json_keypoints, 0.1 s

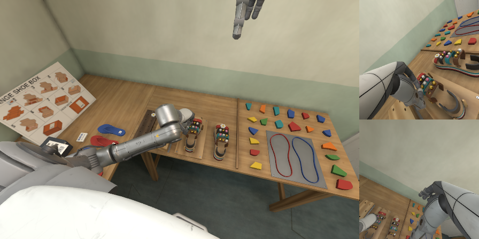R 546 68 623, 0 0 -100, 100 0 0, 104, tips 9 -10 133, 25 112 135, 7 113 135, -11 113 131. L 555 183 121, 6 -1 -100, -97 24 -6, 0, tips 18 -40 122, 19 -63 123, 7 -49 67, -12 -47 60. Base. Head 24 52. Camera 125 31 763, 56 25 -79, 41 -91 0
{"right": {"points": [545.9, 68.7, 742.6, 483.7, 68.4, 622.8, 607.4, 68.5, 622.4], "thumb": [8.8, -10.0, 133.1], "index": [24.9, 112.2, 134.9], "middle": [6.5, 112.7, 135.3], "ring": [-11.4, 113.1, 131.3]}, "left": {"points": [547.0, 184.8, 241.0, 544.9, 185.7, 120.6, 564.3, 181.0, 121.9], "thumb": [17.9, -39.9, 122.0], "index": [18.8, -62.9, 123.2], "middle": [6.8, -48.9, 67.4], "ring": [-11.6, -47.1, 60.1]}, "base": [0.0, 0.0, 0.000], "head": [0.422, 0.902]}

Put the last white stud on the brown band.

{"right": {"points": [546.0, 69.3, 742.6, 483.6, 69.0, 622.8, 607.3, 69.1, 622.3]}, "left": {"points": [545.7, 179.3, 234.0, 543.4, 179.7, 113.6, 562.8, 175.0, 114.9], "thumb": [17.8, -46.1, 119.3], "index": [19.9, -56.8, 120.0], "middle": [6.9, -48.1, 68.1], "ring": [-11.6, -47.2, 60.1]}}
